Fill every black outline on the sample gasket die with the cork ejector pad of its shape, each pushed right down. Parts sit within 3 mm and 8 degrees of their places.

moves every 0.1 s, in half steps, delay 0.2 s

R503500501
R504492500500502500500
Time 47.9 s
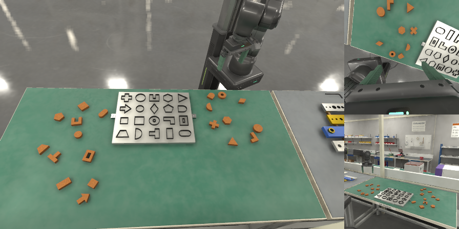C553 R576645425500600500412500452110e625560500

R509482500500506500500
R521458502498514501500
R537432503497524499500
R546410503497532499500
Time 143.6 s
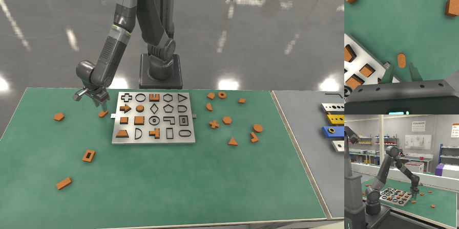C553 R430701402500600500417500555040e474572443

R503518501
R503530501500502500500
R503538503
R503536501
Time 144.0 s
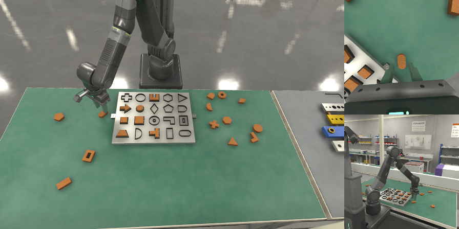C553 R430704402500600500417500556040e473573442

R503528501
R503516501
R501508502
hold
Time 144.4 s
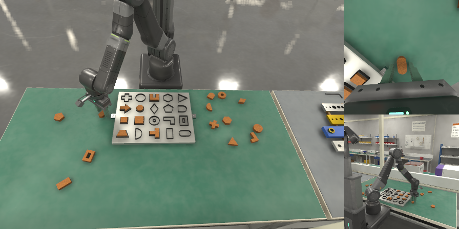C553 R430711402500600500417500556040e470576437

hold
R503498501498500501460
hold
hold
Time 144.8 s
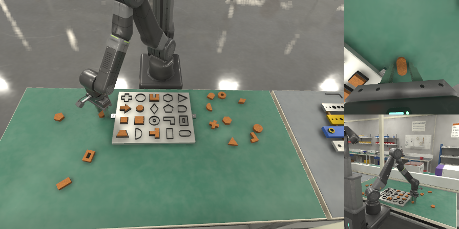C553 R430712402500600500417500556040e470577436

R501498502
hold
hold
hold
hold
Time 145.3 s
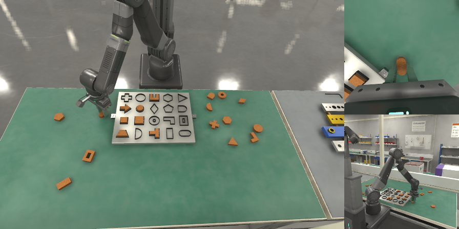C553 R430712402500600500417500556025e470577436

R503488501
R509474500
R526456495500506500500
R546446490500512500500
R573452482500518500500
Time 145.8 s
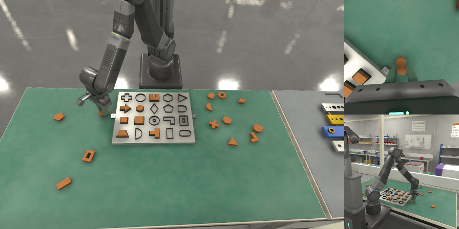C553 R431708401500600500418500557025e471576438

R593468477500524500500
R603484475502526499500
R605494474499526498500
R605498474499528498500
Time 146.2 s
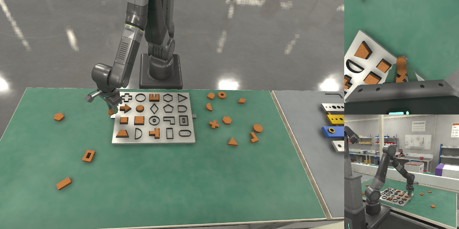C553 R445700398499600500425500566025e482570444

R603500475499528498500
R603500475500526500500
R604500472500526500500
R604500472499528498500
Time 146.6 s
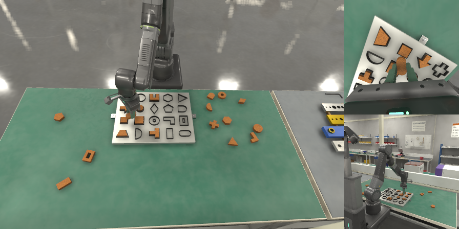C553 R467699392499600500440500580025e493569444

R604500472499528498500
R605500474499526498500
R605500474499526498500
R602500473499528498500
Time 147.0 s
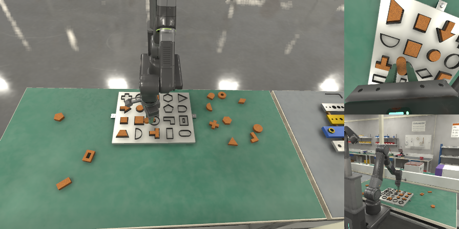C553 R492699385499600500460499592025e503569443

R602500473499528498500
R600502474499526498500
R597504476500524500500
R580508479500522500500
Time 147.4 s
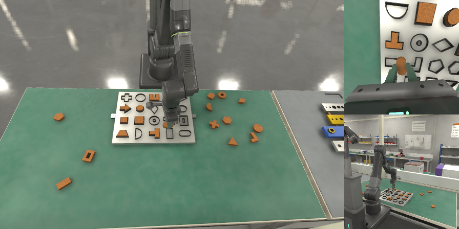C553 R514700379499600500479500598025e512571441

R563512484499518498500
R540510491499510498500
R520504495499504498500
R506500499
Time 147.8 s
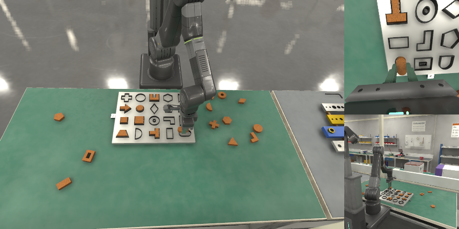C553 R531702375499600500494500600025e521574437

R501500502
hold
hold
hold
hold
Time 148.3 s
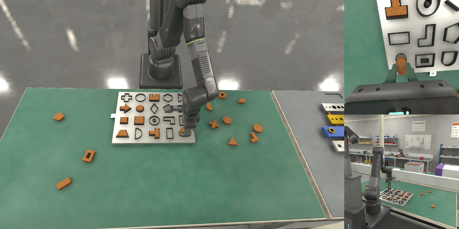C553 R532702375500600500495500600025e522575436

R496498502
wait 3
R498500501500502500500
R498504501
R498510501
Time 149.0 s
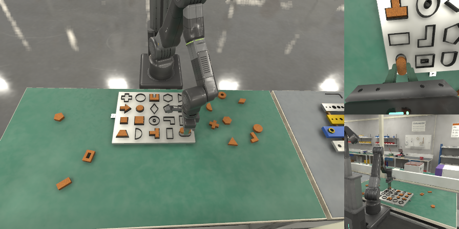C553 R532702375500600500495500600025e522575436

R499514503
R499514503
R501512502
R500508500
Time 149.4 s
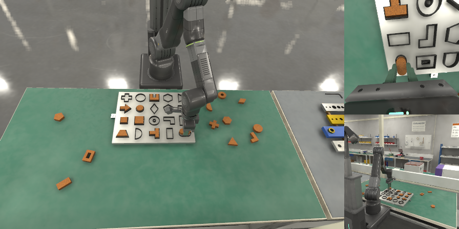C553 R532705375500600500495500600025e523576435

R500510500500500500510
R500510500499500498507
hold
hold
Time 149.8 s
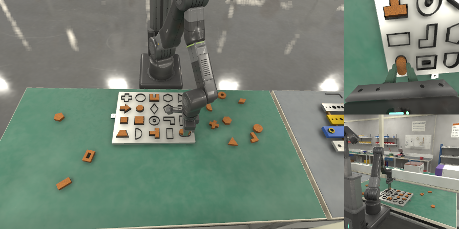C553 R532705375499600500496500600025e523576434

R500502500
R499484503
R499476503
R499478503
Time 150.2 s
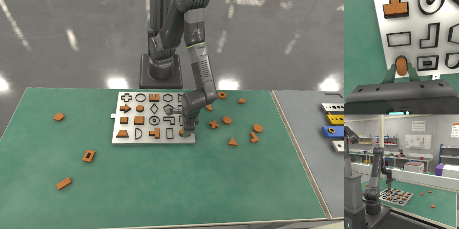C553 R532706374500600500496500600032e523577433

R498486501
hold
hold
R501498502500500500480
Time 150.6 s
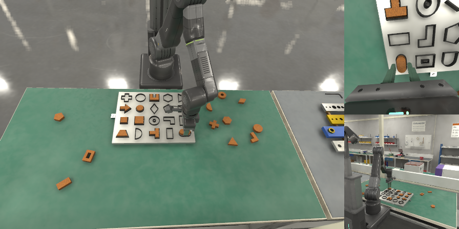C553 R532703374500600500496500600032e522575436

hold
hold
hold
R499502503
R499508503
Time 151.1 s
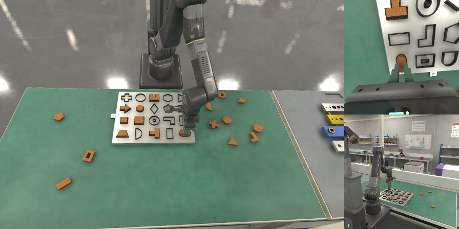C553 R532702374500600500496500600012e522575436

R498514501
R498516501
R498518501
R498524501
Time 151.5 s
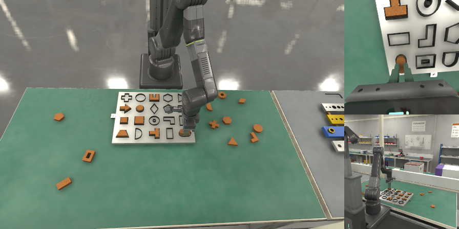C553 R532704375500600500495500600012e523575435

R498530501
R498538501
R498544501
R498546501
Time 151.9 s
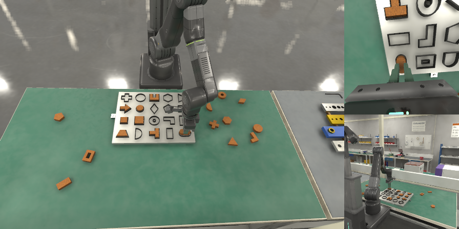C553 R532704375499600499495501600012e523576435

hold
R500502496500500500500
hold
hold
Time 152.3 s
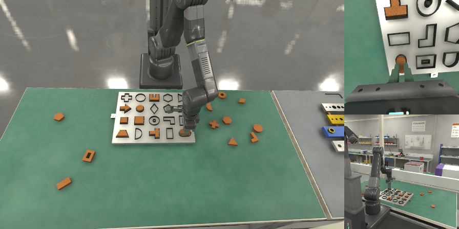C553 R532704375499600499495501600012e523576434

hold
hold
R499500503
R499498503
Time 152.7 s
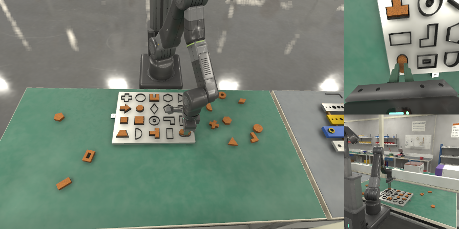C553 R532704374499600499495501600012e523576435

hold
R499494503
R498490501
R498482501
R499476503500500500529
R499472503
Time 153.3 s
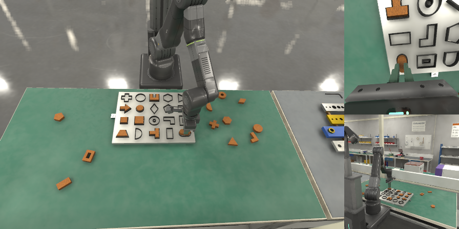C553 R532703374499600499495501600012e523575435

R500472500
R500476500
R499482503
R499488503
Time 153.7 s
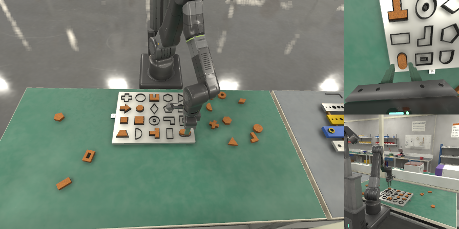C553 R532697374499600499495501600041e521573439

R500492500
R500496500
hold
hold
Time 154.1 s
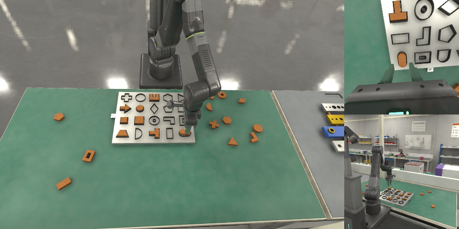C553 R532695374499600499495501600041e521572440

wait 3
R497498503
R498498505501500497500
R498498505
R497498503502498499500
R497498503
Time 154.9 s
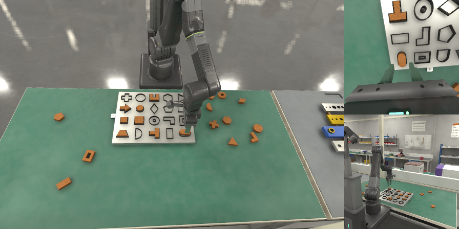C553 R532694374500600500495500600041e520572441

hold
hold
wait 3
R499508503499500498471
R499518503
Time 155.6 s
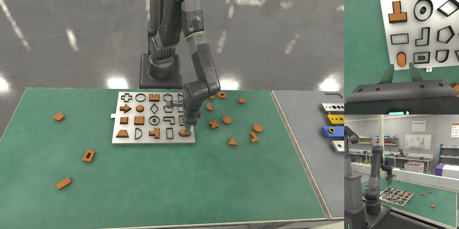C553 R532694374500600500495500600041e520572441

R501528502
R500534500
R501530502
R499518503500498500500
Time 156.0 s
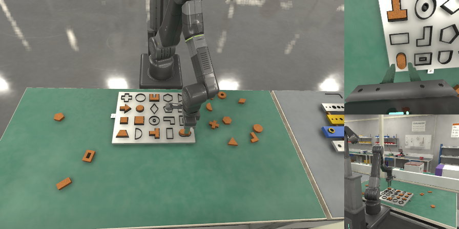C553 R532699375501600500495500600024e521573439

R499506503
R498502501
R498508501
R501516502
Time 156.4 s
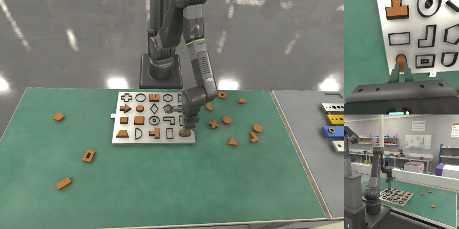C553 R532703375501600500494500600012e522575436

R501516502
R501518502
R501524502
R501530502
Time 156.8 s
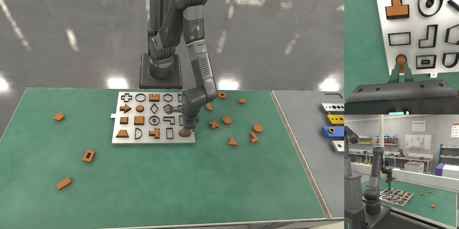C553 R532704374500600500494500600012e523575435

R501538502
R499544503
R499542503
hold
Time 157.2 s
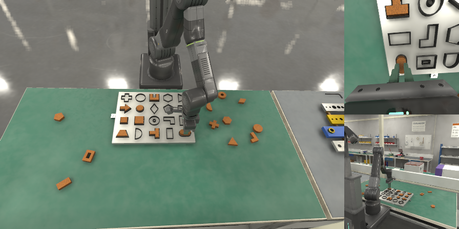C553 R532704374500600499494501600012e523576434

hold
R499522503
R501510502500500500540
R508490503500500500540
R521472502500498500540
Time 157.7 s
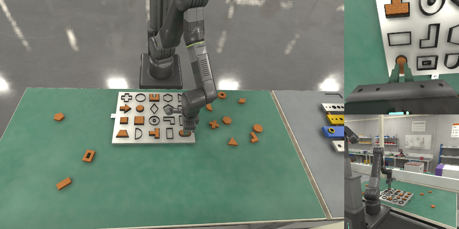C553 R532706374500600500494500600012e523576433

R547466503500496500540
R574474504500492500531
R593488502500490500500
R601496500500490500500
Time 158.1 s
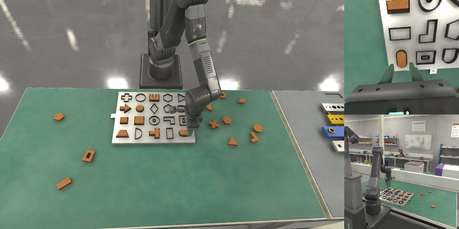C553 R537701375500600500492500600052e524575437

R604500501499490498500
R605500503499490498500
R603498504499490498500
R602498502500488500500
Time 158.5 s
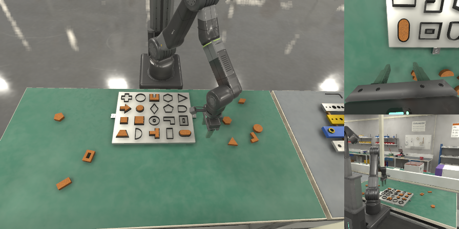C553 R558700374500600500485500599062e534578437

R602498502502488499500
R604500501501488497500
R604498501499490498500
R602498502499490498500
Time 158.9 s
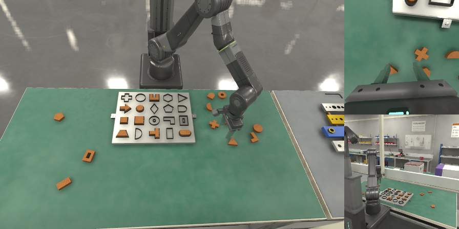C553 R581700375499600500477500597062e545583437

R600498503499490498500
R593500502499490498500
R580502501500492500500
R563504502500494500500
